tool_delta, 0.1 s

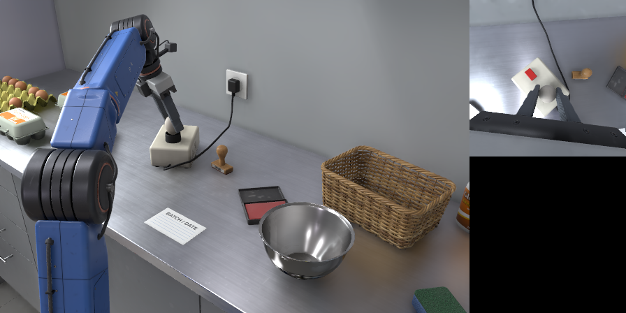R -164 517 1133, 28 94 19, 59 -1 -81, 42. Camera 1541, 0 48 88, 100 -1 0

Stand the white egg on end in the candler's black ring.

R499500502500500500497
